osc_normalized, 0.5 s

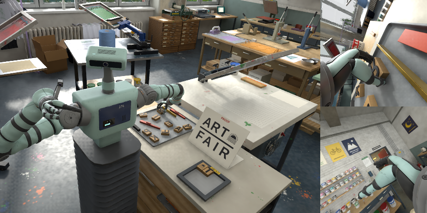R 394 -345 678, 88 48 3, 44 -82 35, 81, tips 13 -10 103, 18 89 104, 3 90 105. L -297 654 22, -9 -34 -94, 100 -4 -9, 58, tips 13 -4 105, 17 -75 105, 4 -75 105. Base. Camera 1043 -560 1083, -65 58 -49, 63 77 9

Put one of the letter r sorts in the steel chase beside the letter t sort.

[0.001, -0.002, -0.001, 0.000, 0.000, 0.000, -1.00, 0.000, 0.000, 0.000, 0.000, 0.000, 0.000, 0.000, 0.000, 0.000, 0.002, 0.000, -0.003, 0.000, 0.000, 0.000, 0.01, 0.011, -0.148, -0.012, 0.001, 0.086, -0.004, 0.000, 0.049, -0.006, 0.000, 0.000, 0.000]
